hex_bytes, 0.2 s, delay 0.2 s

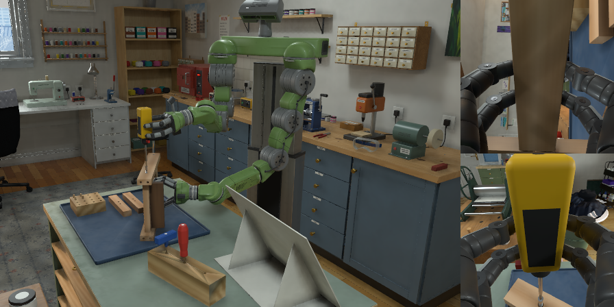R -300 336 1458, -83 16 -53, -54 0 84, 34, tips 18 -23 144, 18 28 145, -18 28 145, -18 -22 143. L -303 620 1577, -100 -2 -2, -2 100 -1, 42, tips 19 31 144, 18 -28 144, -18 -27 144, -18 31 144. Base. Camera 747, 0 28 96, 100 -2 0

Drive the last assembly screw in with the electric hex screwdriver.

7F57F980A800800800D81800800800800800800800800800800800800800800800800800800C80800800800800800800800800800800800800800800800
